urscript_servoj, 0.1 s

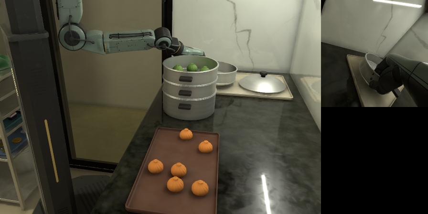R joints 23 -9 102 27 -43 -33, 555 -102 880, 30 0 -95, 95 -1 30, 0, tips 20 47 148, 28 67 150, 6 64 149, -16 65 146. Torso joints 779. Base. Camera -247 -1131 1336, 46 77 -44, 86 -52 0
servoj([0.3940, -0.1640, 1.7753, 0.4638, -0.7536, -0.5795])
rq_move(255)
set_thumb([0.020, 0.047, 0.148])
set_index([0.028, 0.067, 0.150])
set_middle([0.006, 0.064, 0.149])
set_ring([-0.016, 0.065, 0.146])
set_torso([0.779])
set_base([0.000, 0.000, 0.0000])

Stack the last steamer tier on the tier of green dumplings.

servoj([0.4009, -0.1704, 1.8979, 0.4258, -0.8571, -0.5220])
set_thumb([0.023, 0.073, 0.137])
set_index([0.027, 0.049, 0.143])
set_middle([0.005, 0.058, 0.146])
set_ring([-0.015, 0.061, 0.144])
set_base([0.000, 0.000, -0.0004])
